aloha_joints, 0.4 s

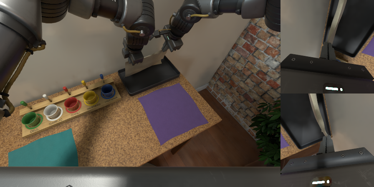R joints 105 13 -124 73 -44 7 39, 711 -126 982, 37 18 -91, 81 41 41, 2. L joints 109 -7 -125 79 -65 3 112, 626 48 979, 37 18 -91, -82 -40 -41, 2. Torso joints 756. Base. Head 0 56. Camera 121 0 1439, 56 0 -83, 0 -100 0
[1.897, -0.130, -2.187, 1.377, -1.142, 0.049, 1.953, 0.02, 1.831, 0.233, -2.170, 1.280, -0.769, 0.130, 0.689, 0.02, 0.756, 0.000, 0.000, 0.000, 0.001, 0.978]

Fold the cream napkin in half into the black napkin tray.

[1.877, -0.134, -2.164, 1.418, -1.152, 0.038, 1.995, 0.03, 1.824, 0.271, -2.169, 1.361, -0.780, 0.090, 0.706, 0.00, 0.756, 0.000, 0.000, 0.000, 0.002, 0.978]
